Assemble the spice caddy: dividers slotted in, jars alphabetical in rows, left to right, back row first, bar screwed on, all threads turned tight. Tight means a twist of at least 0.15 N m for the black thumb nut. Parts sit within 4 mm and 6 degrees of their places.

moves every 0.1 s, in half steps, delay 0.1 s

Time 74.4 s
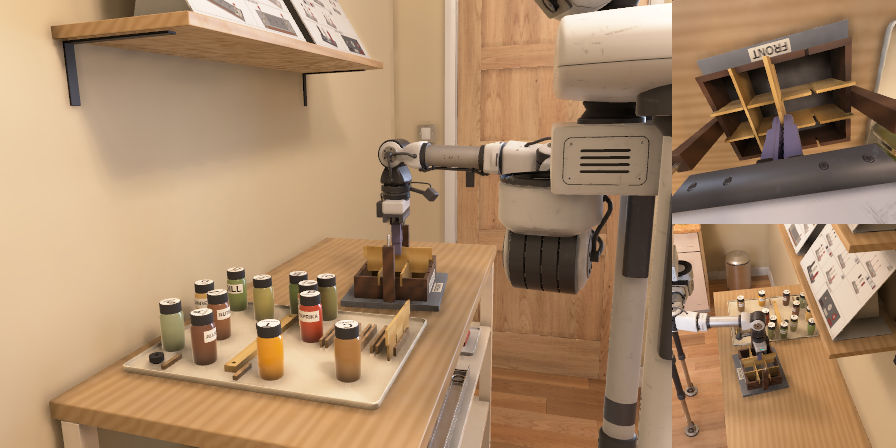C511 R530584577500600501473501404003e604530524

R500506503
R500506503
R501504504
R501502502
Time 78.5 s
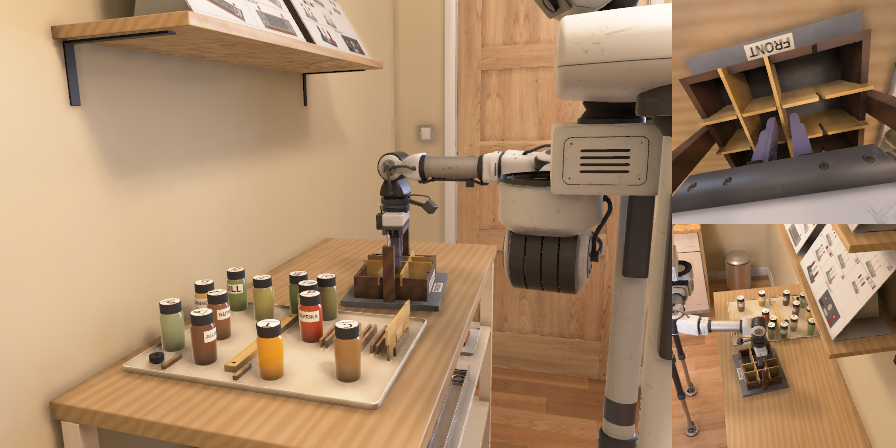C511 R530590578500600500474500404018e604534525

R513442466500486500500
R522464435500472500500
R528488412500460500500
R527502395499452498500
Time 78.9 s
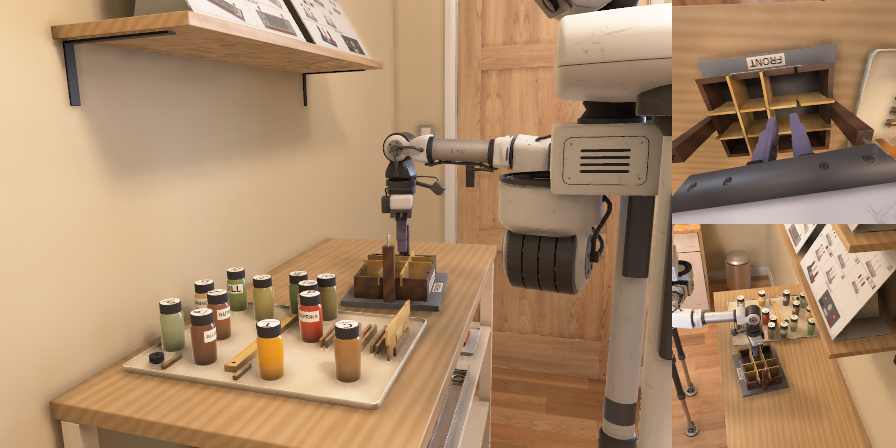C511 R533580568500600501489501401018e609528521

R522506388497448500500
R513506385497446500500
R508506384498446501500
R498506385497444500500
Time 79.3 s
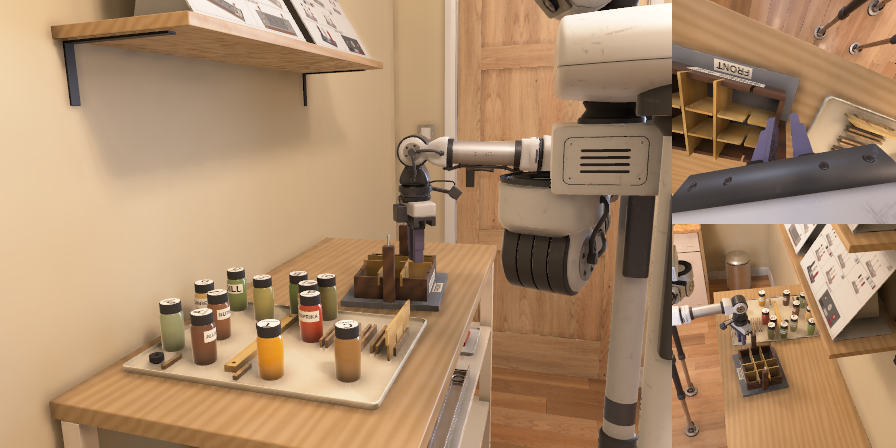C511 R537581545500600501526501403018e621528514

R489508384499444498500
R479508387499444498500
R472506388497446500500
R463506390497446500500
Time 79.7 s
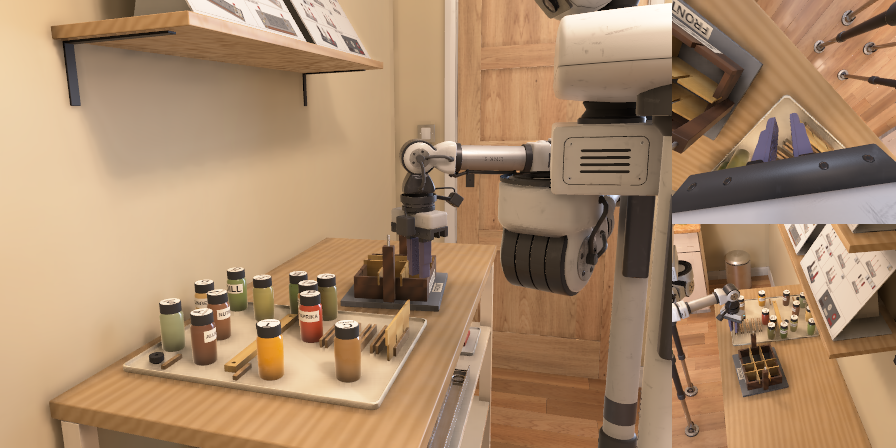C511 R535582521500600501562501422018e625530512

R456506394498446501500
R447506399497448500500
R446506407497454500500
R454504429498464501500
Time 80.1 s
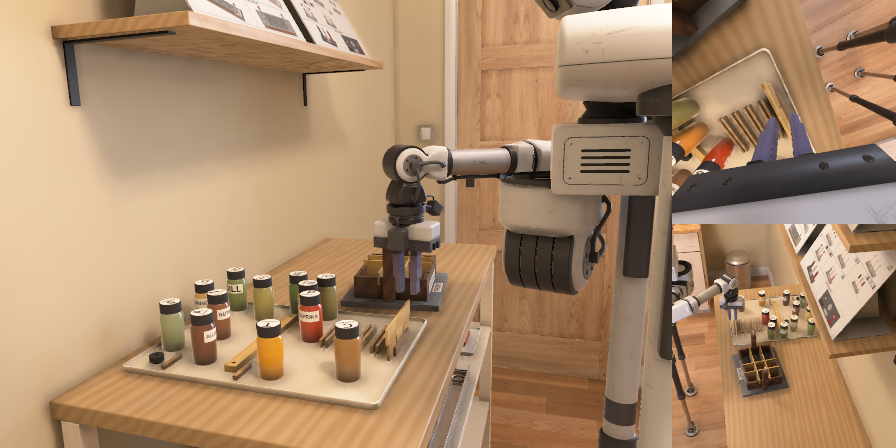C511 R525583499500600501587500450018e615530519

R468504452498476501500
R482502476498488501500
hold
R500500500500498500500
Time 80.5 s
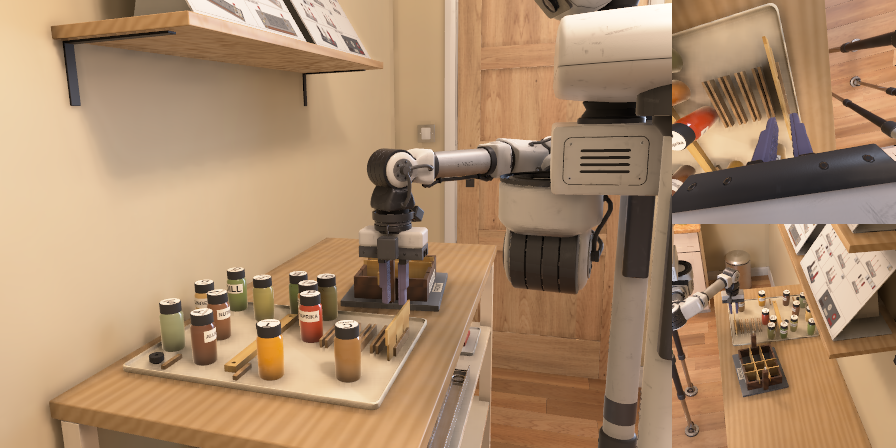C511 R519583490500600500593500464018e603528524

hold
hold
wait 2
R504508515
R510520528
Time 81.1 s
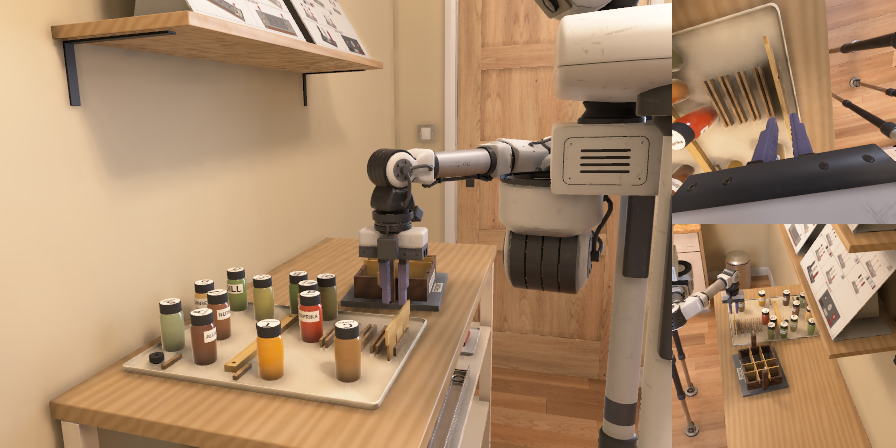C511 R520583490500600500593500464018e603529524

R511536529
R508548522
R505546512
R501534504
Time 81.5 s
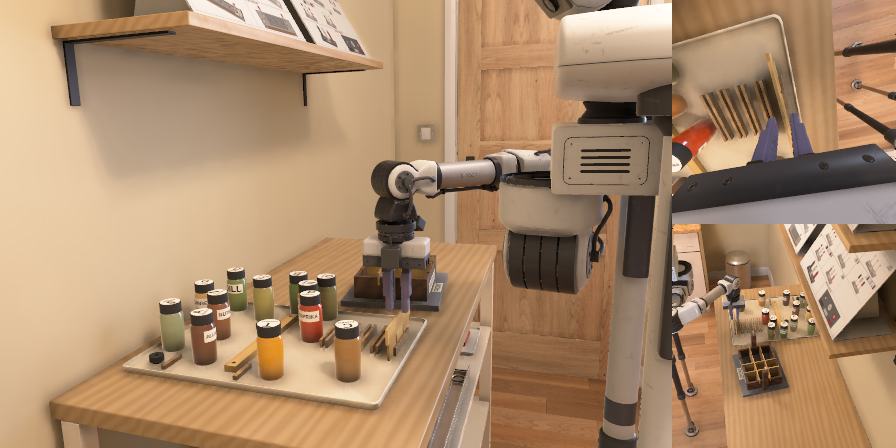C511 R521590495500600500593500464018e607534524

R500518500
hold
R500500500
hold
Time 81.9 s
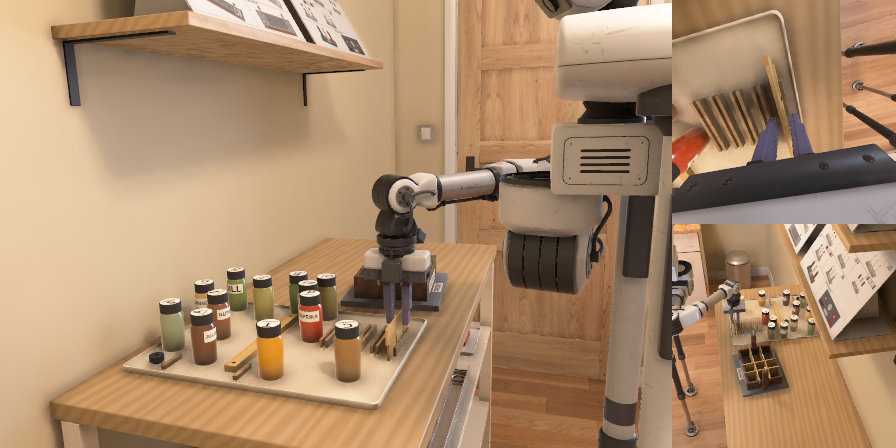C511 R522595496500600500593500464018e607536524

R500500500500500500482
hold
hold
hold
hold
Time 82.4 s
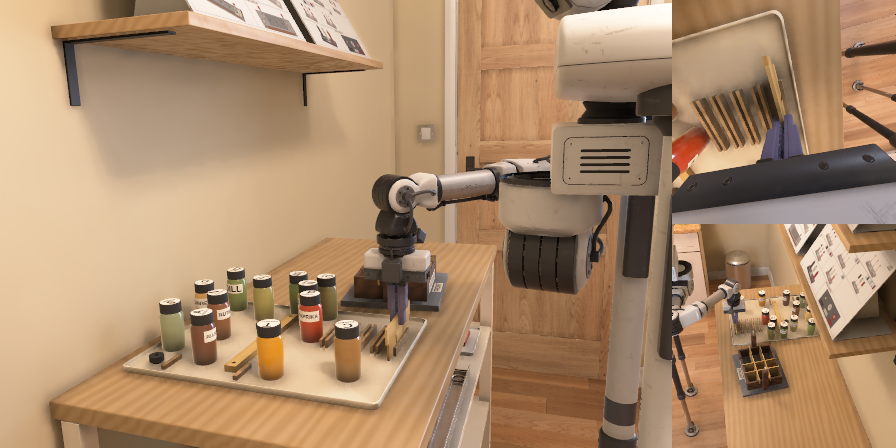C511 R522595496500600500593500464003e607536524

hold
R500478500
R500452503
R502428512500508500500
R503418526498516501500
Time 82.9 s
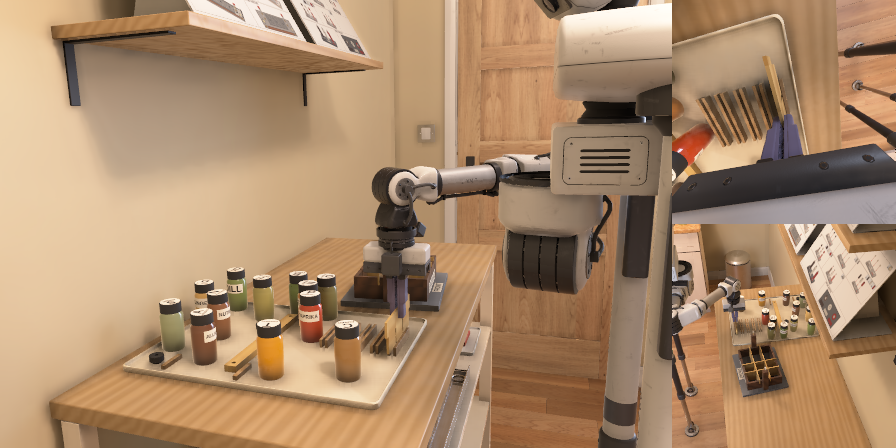C511 R521590496500600500593500464003e608534524

R504422551498532501500
R506432576497546500500
R508440587499554498500
R507442590500556500500
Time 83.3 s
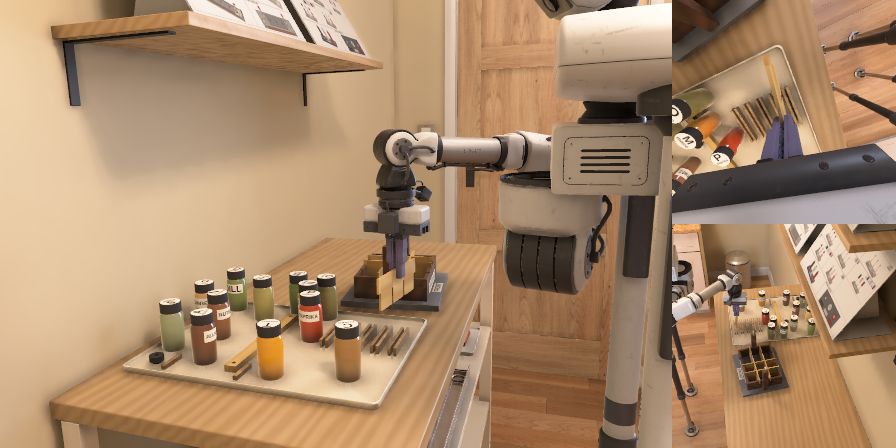C511 R522574506499600499584500445003e612527520

R507442590501556502500
R507442590501556502500
R507444590501556502500
R507444593501556502500
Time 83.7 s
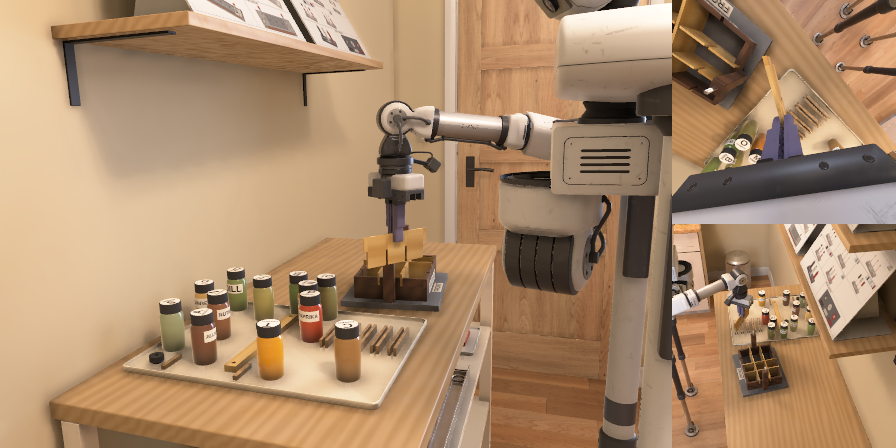C511 R524562525498600499555500416003e613520516

R507446593501556502500e481482503
R507454593501556502500e476496512
R505482587501552502500
R506514579501548502500
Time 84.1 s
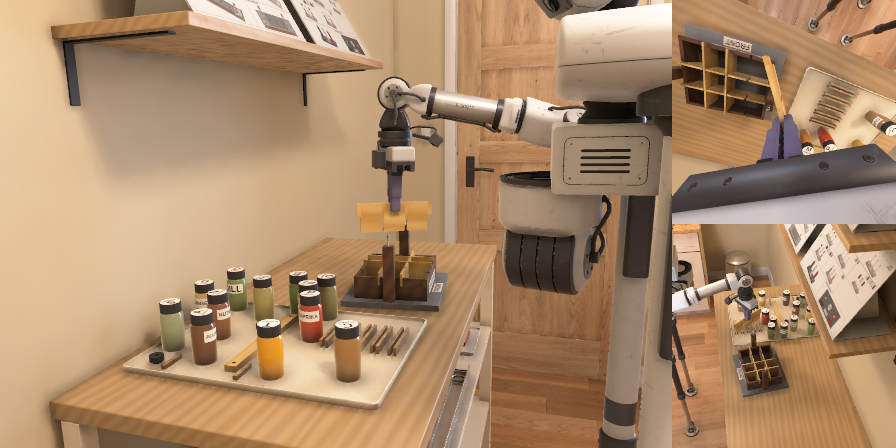C511 R526551545497600500516500401003e610516516

R505550566501540502500
R505578556501534502500
R503594547503528500500
R501592538503522500500
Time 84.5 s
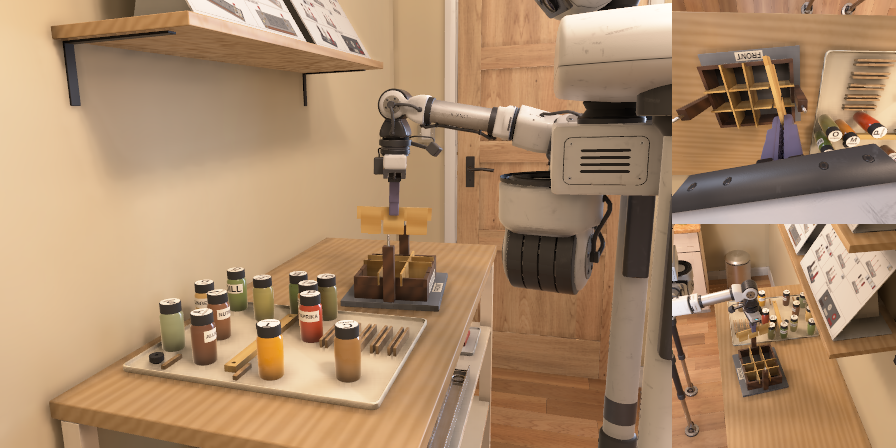C511 R527559559496600501485500401003e608519519

R501572523501514502500
R502550512500508500500
R501526504
hold
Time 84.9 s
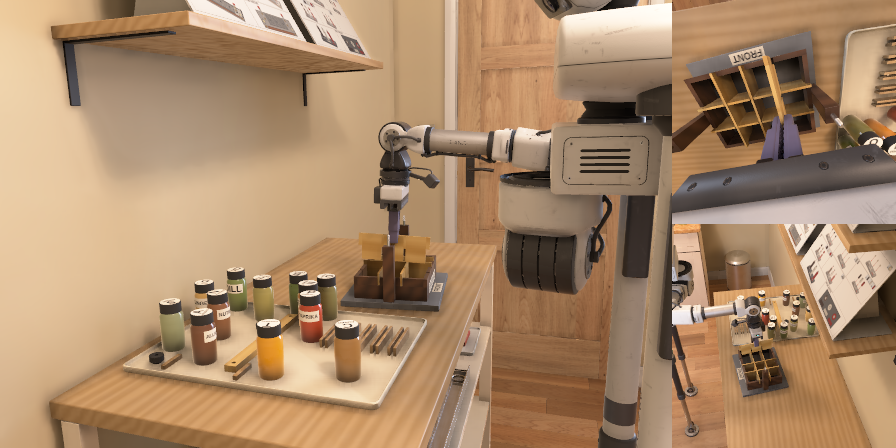C511 R527575565496600502474501404003e609526521

hold
hold
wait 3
R500502500
R502506499
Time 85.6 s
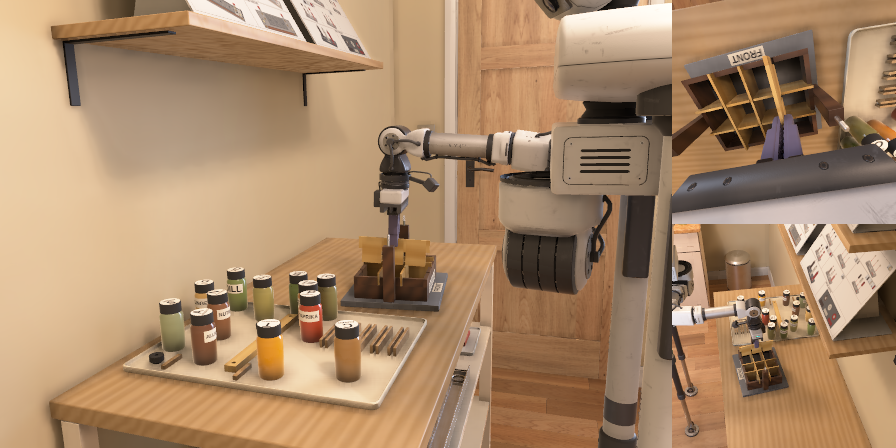C511 R527576565496600502473501404003e609526521

R502510499
R499512498
R496512498
R496510498
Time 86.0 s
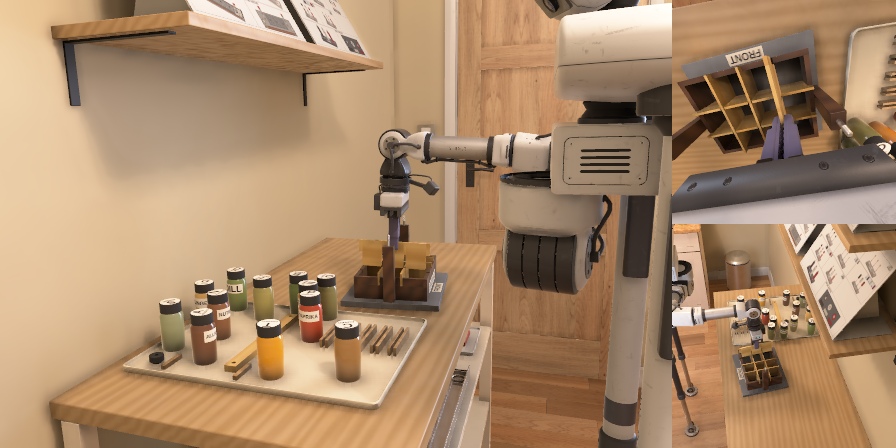C511 R527578565496600502473501404003e609527521

R499508498
R502508499500500503500
R504510499
R504510499500500500500
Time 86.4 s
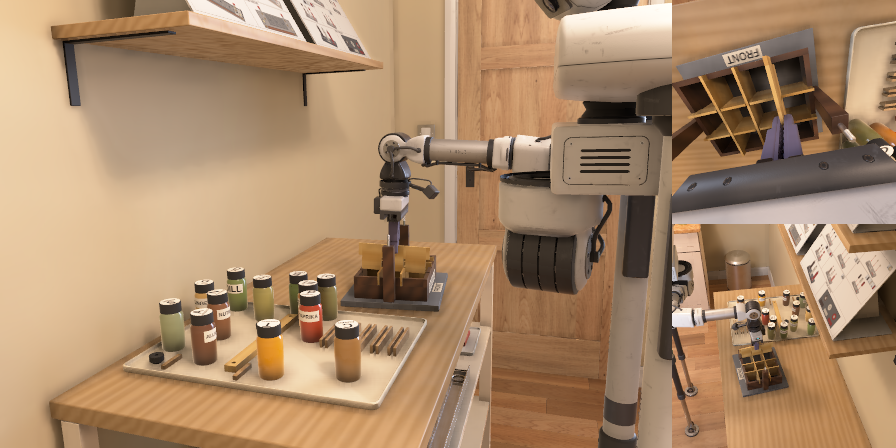C511 R527580565496600502473500404003e609528521

R502510499500500497500
R498510501499500496500
R498512501498500494500
R497510503498500494500
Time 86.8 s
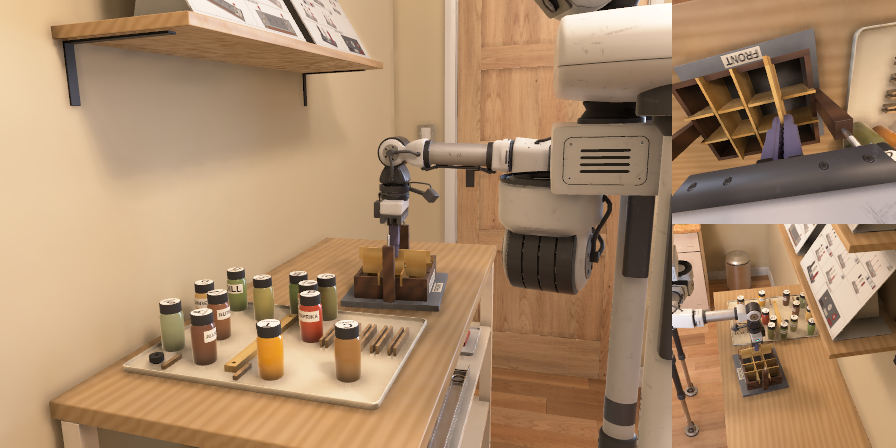C511 R527582565498600501473500404003e609529522

R498510501499500496500
R498510501
R500510503499500498500
R500508503
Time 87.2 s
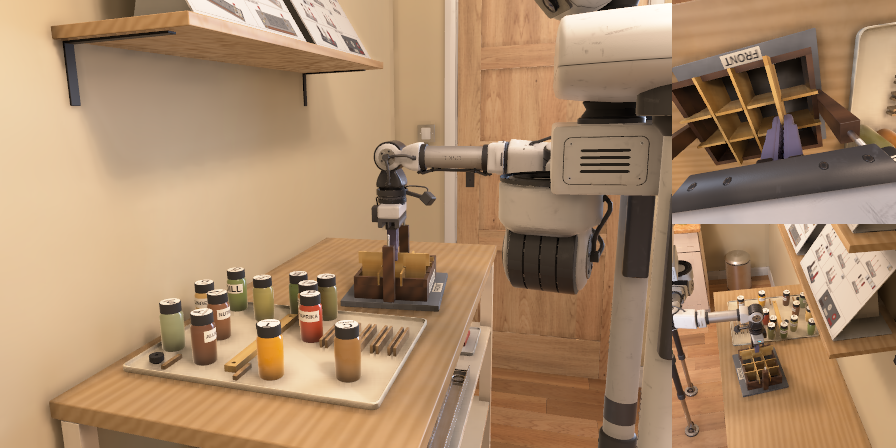C511 R527584565500600500473500404003e607529523

R501504504
R501502504
R500502503
R499504498
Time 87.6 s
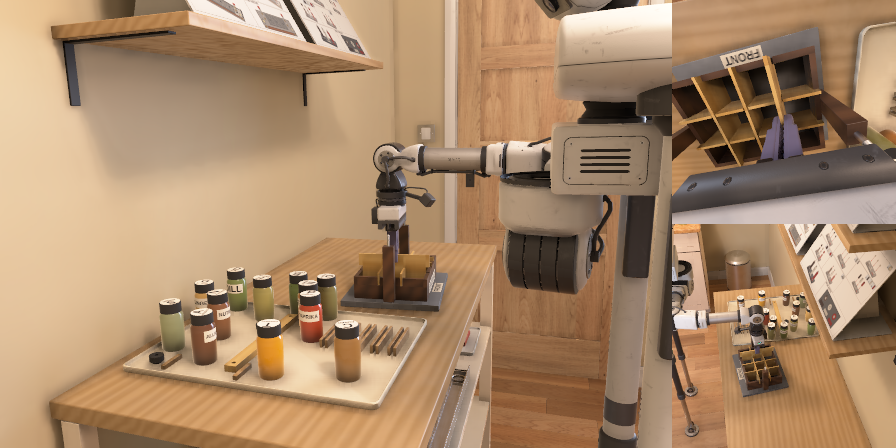C511 R527585566501600500473500404003e606530523

hold
R499502496
R499506496
R500510497
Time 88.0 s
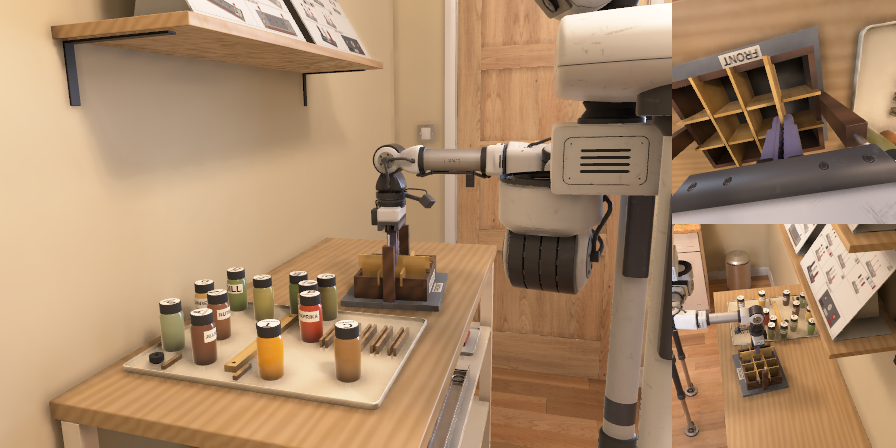C511 R527586565501600500473500404003e607530523

R499512498
R499510498
R499508498
R500506500
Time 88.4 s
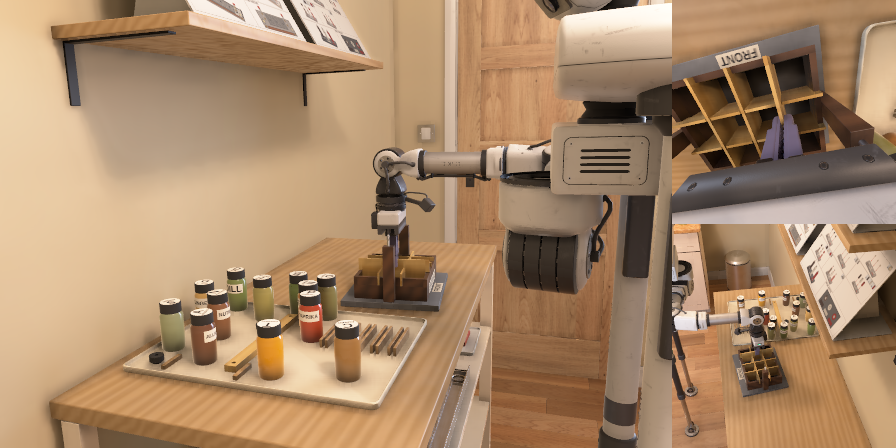C511 R527588565501600500473500404003e607531523

R500504503
R501504504
R502506506
R501506507
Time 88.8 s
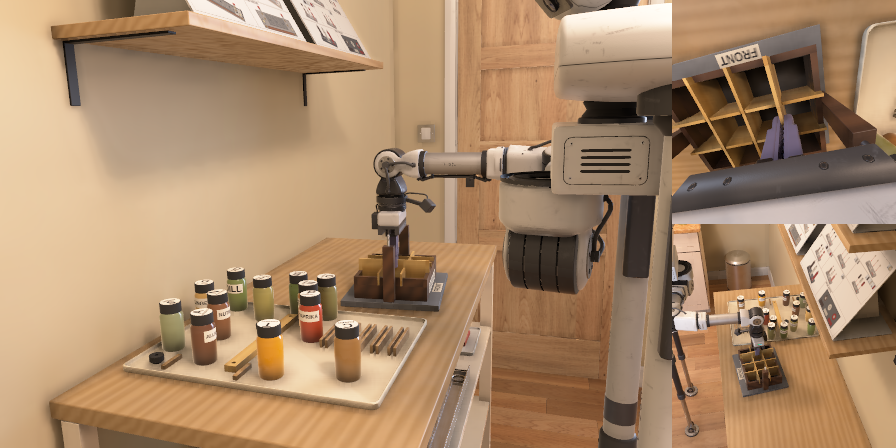C511 R527588565500600500474500403003e607531523

hold
R500506503
R500506500
R500510500
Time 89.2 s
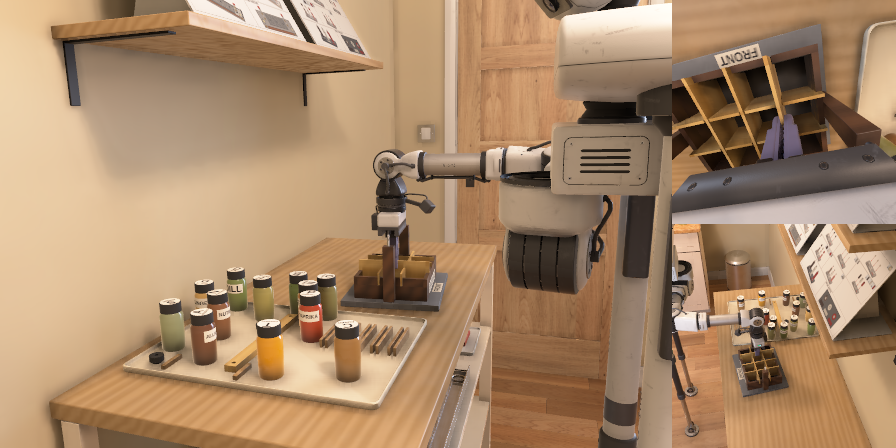C511 R527589566501600500474500404003e606531524

R499512498
R499512498
R500512500
R500510500
